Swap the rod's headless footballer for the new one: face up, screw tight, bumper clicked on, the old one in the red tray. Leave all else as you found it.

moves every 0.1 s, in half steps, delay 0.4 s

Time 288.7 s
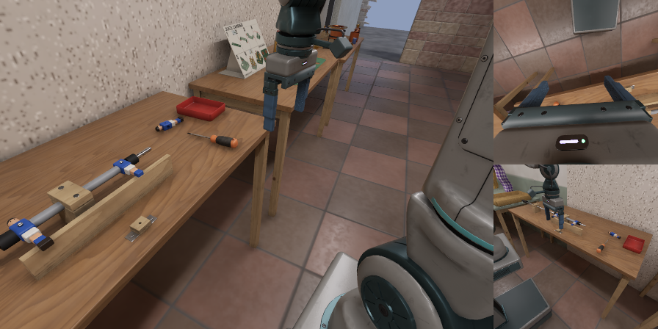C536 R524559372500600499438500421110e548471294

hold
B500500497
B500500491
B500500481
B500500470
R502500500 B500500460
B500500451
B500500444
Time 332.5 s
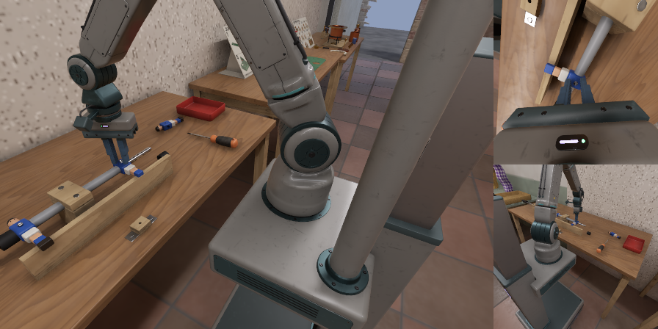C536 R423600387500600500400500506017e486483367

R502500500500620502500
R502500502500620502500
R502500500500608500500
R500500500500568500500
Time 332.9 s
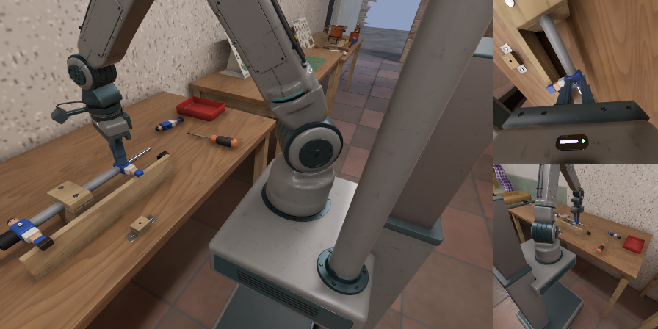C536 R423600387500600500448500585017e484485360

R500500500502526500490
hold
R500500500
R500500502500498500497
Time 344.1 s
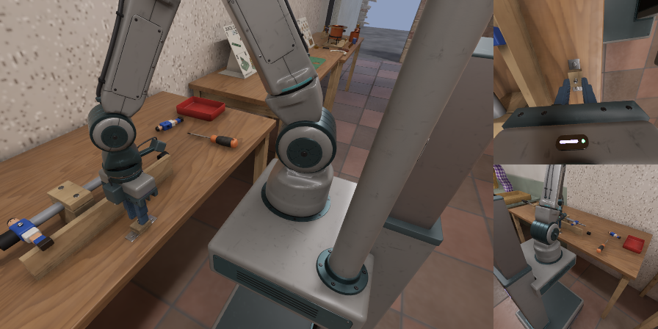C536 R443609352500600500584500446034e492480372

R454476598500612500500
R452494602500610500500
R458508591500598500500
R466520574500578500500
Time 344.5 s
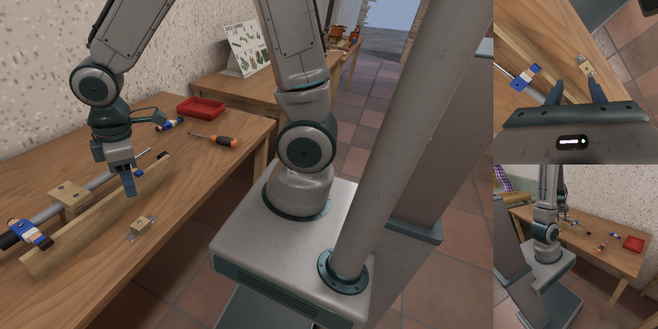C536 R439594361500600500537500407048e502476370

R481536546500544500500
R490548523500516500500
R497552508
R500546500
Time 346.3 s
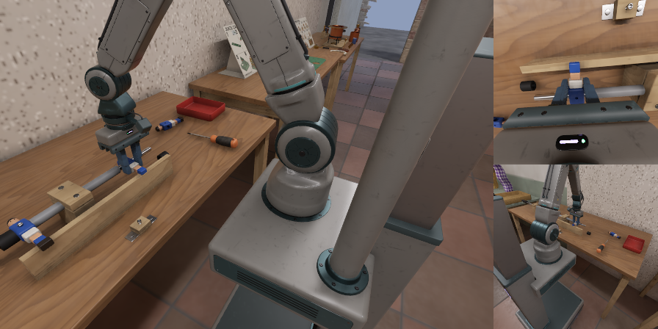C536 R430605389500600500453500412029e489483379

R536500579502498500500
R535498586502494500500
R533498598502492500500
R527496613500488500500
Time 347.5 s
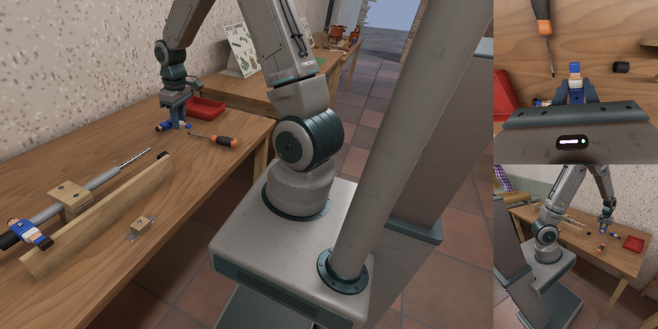C536 R450603449500600500467500406029e499486404

R514494630500486500500
R515496628502486500500
R516496620502488500500
R514496595502490500500
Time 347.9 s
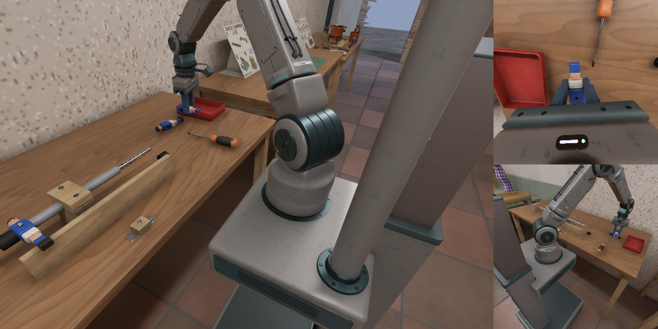C536 R453602476500600500477500403029e500494417

R508498566502494500500
R503498533502496500500
hold
R500498502
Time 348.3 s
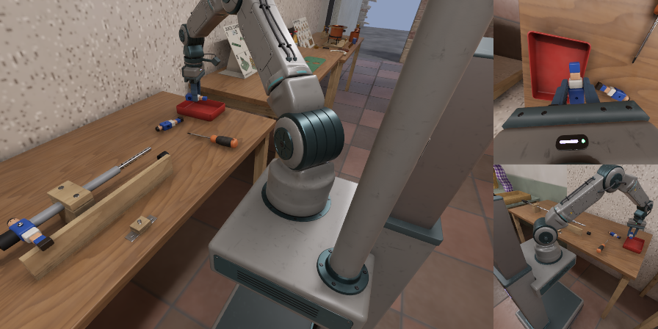C536 R457601501500600499486499401029e500508432

hold
R500500500
hold
hold
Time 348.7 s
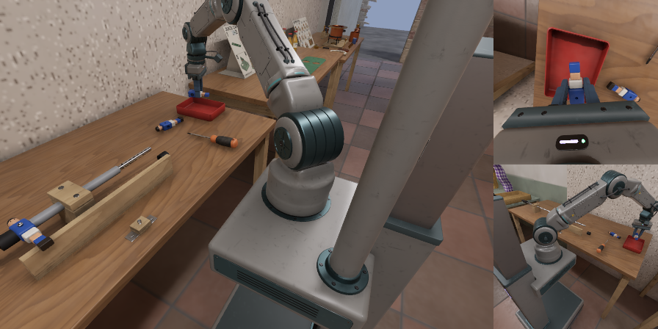C536 R458601507500600500489500401029e500514436

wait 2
R503520505
R505544509
R505562509
R503562507
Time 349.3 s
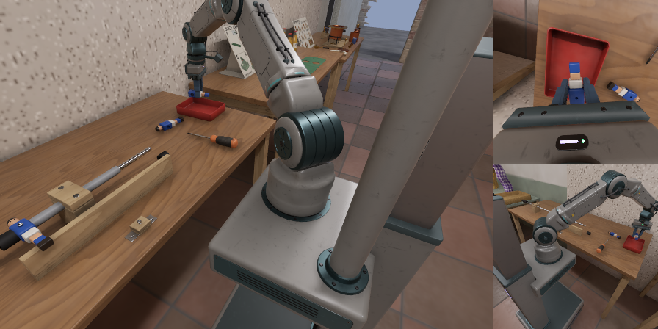C536 R457601508500600500488500401029e500514436

R502550502
R502538500
R500526498
R500520500
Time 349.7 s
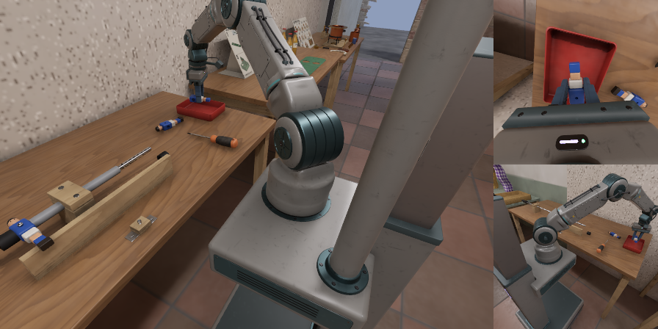C536 R458610509500600500488500401029e499519440

R500512500
hold
hold
R500500500
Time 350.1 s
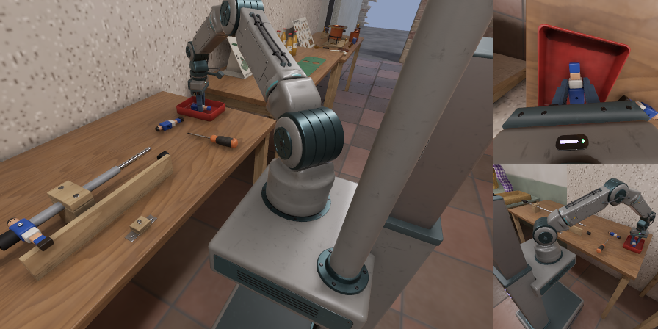C536 R458617509500600500488500401029e499521441

hold
hold
hold
R500500500500500500521
hold
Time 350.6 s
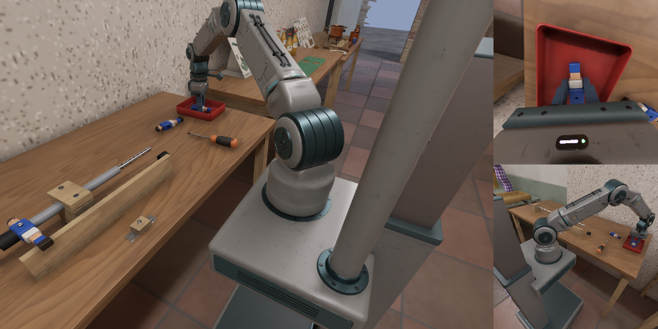C536 R458618509500600500488500401029e499522441

hold
hold
hold
hold
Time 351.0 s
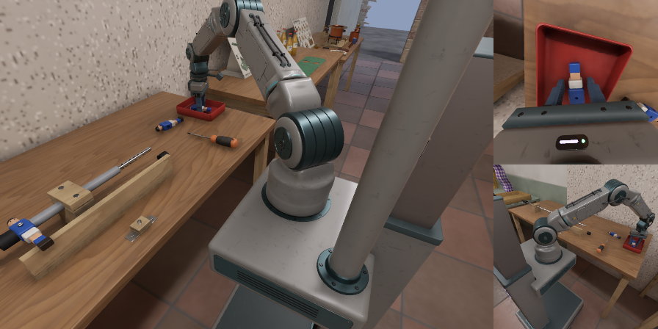C536 R458618509500600500488500401050e499522441

R500476500
R498450498500496500500
R490420486500476500500
R478412470500454500500
R460434443500440500500
R444468418500436500500
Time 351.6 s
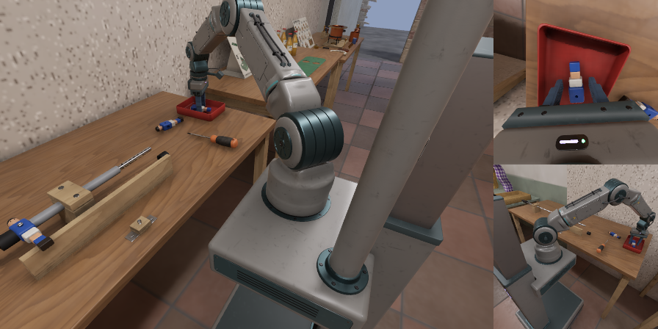C536 R458615509500600500489500401050e499521441

R434494405500436500500
R434504405500438500500
R438508407500440500500
R443508414500444500500
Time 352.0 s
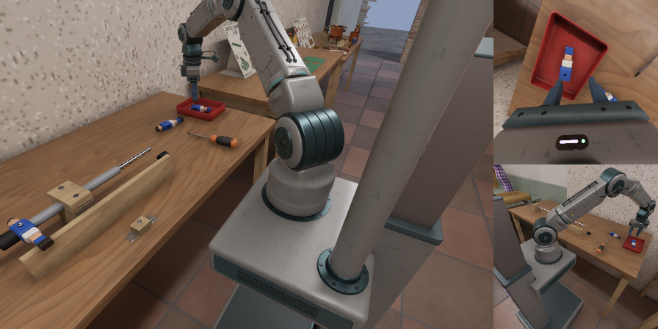C536 R453601501500600500522500402050e501512435

R454506432500456500500
R469502455500470500500
R483502477498486500500
hold
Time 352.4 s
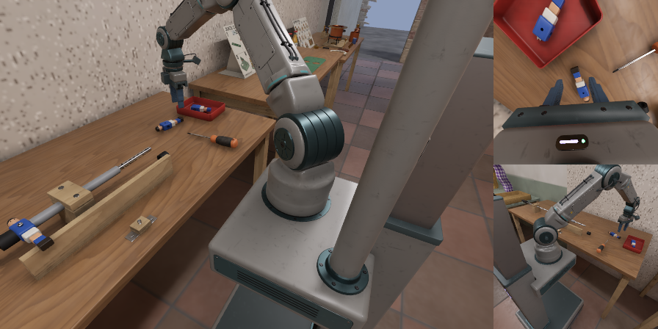C536 R439601482500600500561500421050e498506428

R500500500500500500500
hold
hold
hold
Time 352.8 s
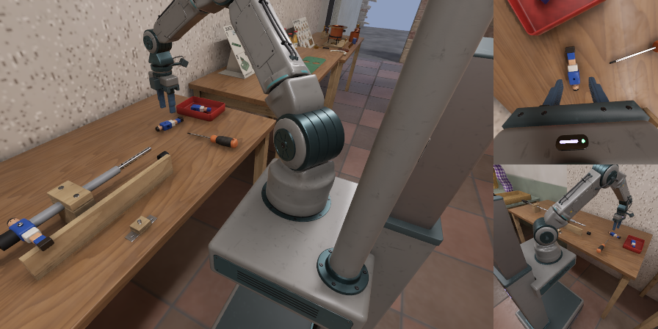C536 R433602474500600500575500434050e495504426

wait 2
R499528506500498500500
R498554512500496500500
R500566512500496500500
R499558508
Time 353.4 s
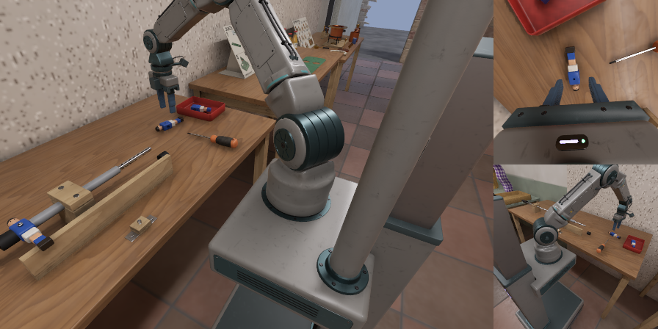C536 R433602474500600500575500434050e495504426

R500552500
R500544500
R502528500
hold
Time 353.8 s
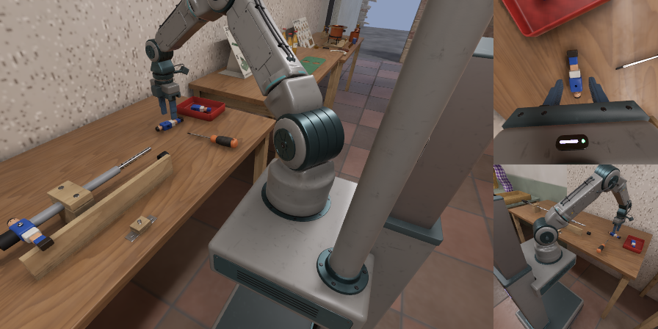C536 R433611476500600500576500435050e493509429

R500500500
hold
R500500500500500500470
hold
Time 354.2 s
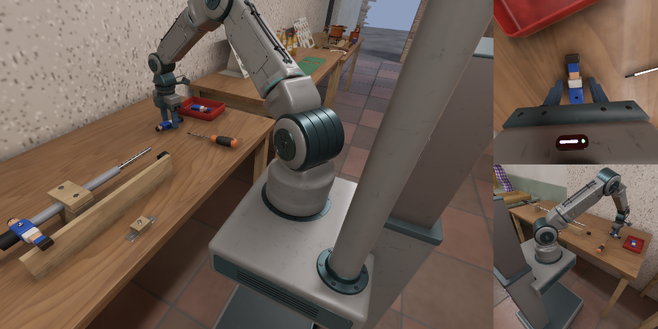C536 R433620476500600500576500436050e491513431

hold
hold
hold
hold
R500470500
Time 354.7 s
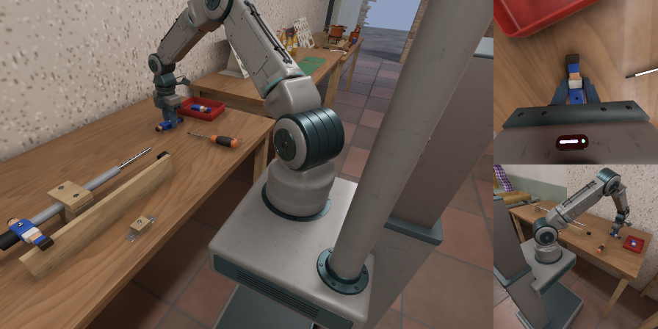C536 R433620476500600500576500436029e491513431

R500440498500502500500
R504412488500520500500
R509410469498542500500
R516436434498562498500
R528472399498574498500
R533494382498580498500
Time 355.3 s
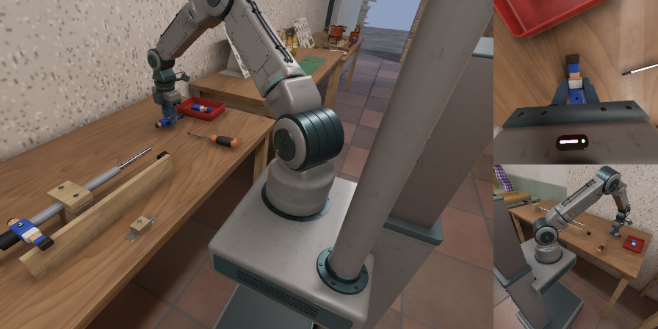C536 R433614476500600500576500435029e493510430

R535500378498580498500
R535504378499580496500
R533504380499580496500
R530504383499578496500
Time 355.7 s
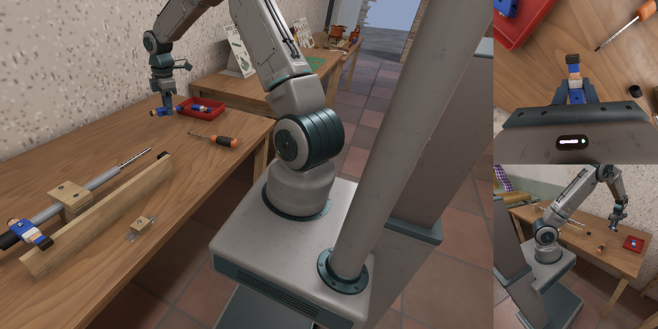C536 R436601463500600500545500411029e495497417

R525504389498572498500
R509508404498548498500
R492510422500524500500
R483512441
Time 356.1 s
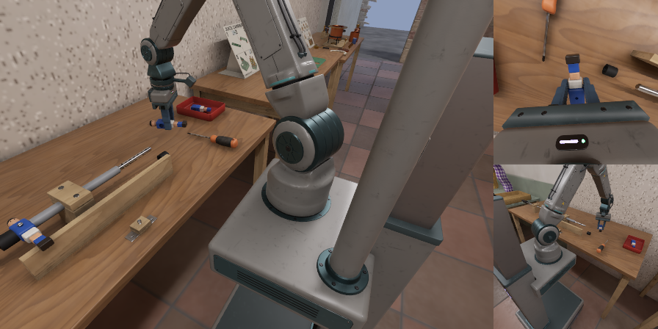C536 R443602438502600500489500401029e496486400

R481510455498502500500
R488506474
hold
hold
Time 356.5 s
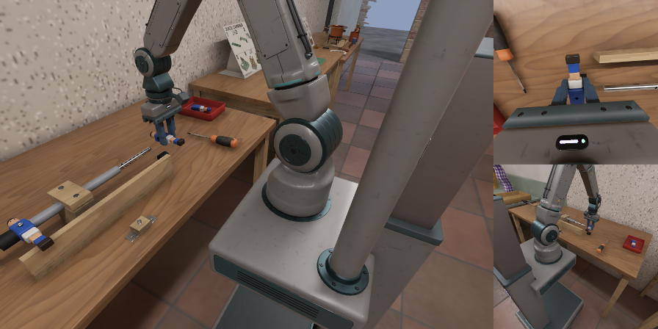C536 R445604416503600499454500411029e496482388

hold
hold
hold
hold
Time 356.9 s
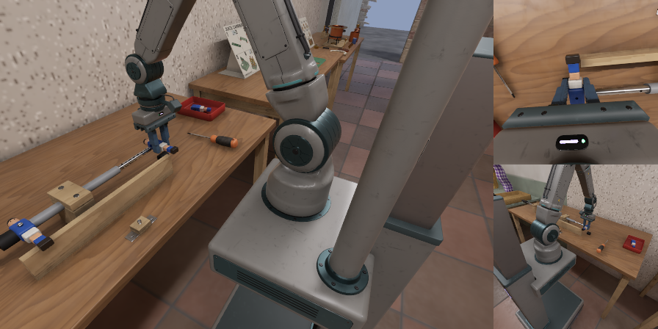C536 R442605412503600498453500412029e495482387

R498500498
R497500493
R496500489
R496500489
R496500489
R496500489
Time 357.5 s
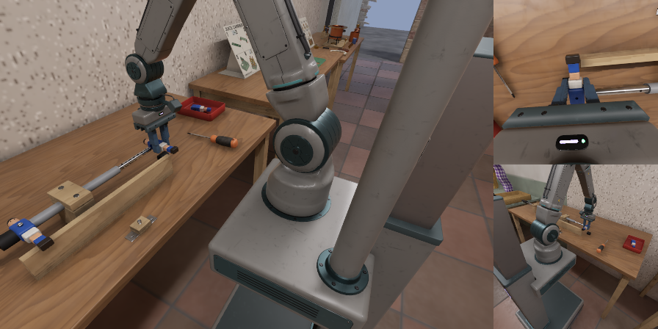C536 R442605412503600498453500412029e495482387

R496500489
R494498489
R494498489
hold
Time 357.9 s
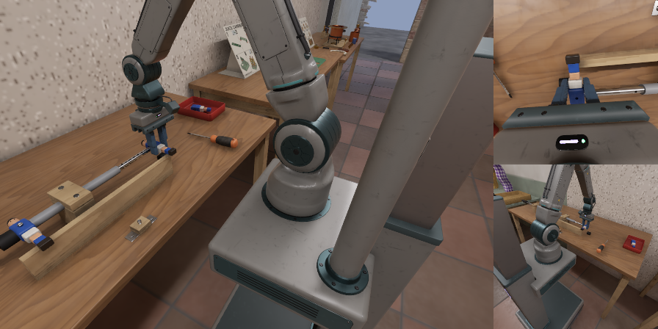C536 R441605409503600498453500411029e494482387

hold
hold
R491498480
R482498461502500502500
